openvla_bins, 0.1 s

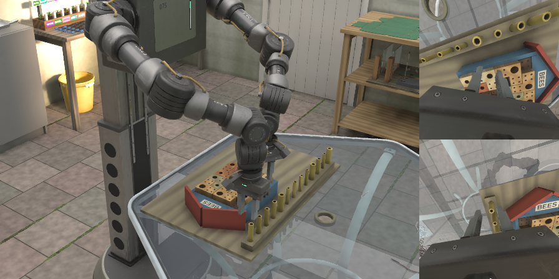R 111 212 1511, 0 88 47, -81 -28 52, 34. L 178 127 1704, -1 88 47, -91 19 -36, 30. Base. Camera 1772, 1 -88 -47

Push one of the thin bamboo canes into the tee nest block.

135 126 137 128 128 128 78 134 128 128 128 96 111 68 128 128 128
